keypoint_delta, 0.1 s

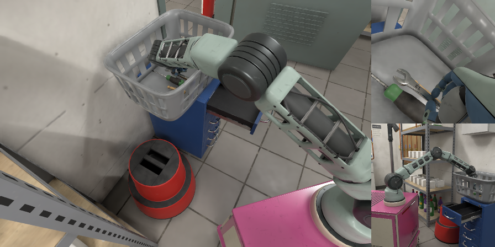R -59 661 730, 0 100 -1, 58 1 82, 1, tips 15 30 90, 15 52 92, 5 37 55, -8 34 49, -18 33 44. Camera 1343, -3 83 56, 100 4 0

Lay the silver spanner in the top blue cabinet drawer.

R500477500503500504498500497t500503498i501496498m500500500r500500500l500500500
